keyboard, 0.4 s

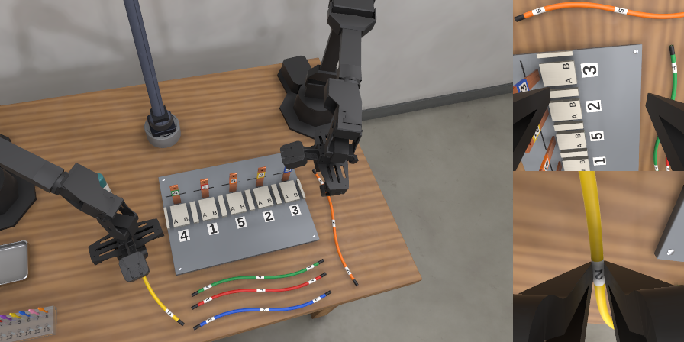R -202 913 264, 11 97 -22, 89 0 46, 7. L 212 804 433, -3 100 -3, 13 -2 -99, 66. Camera 999, 7 87 49, 100 -8 0

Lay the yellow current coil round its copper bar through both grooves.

R> d78 r35 w30 k2 q25 j1 x7
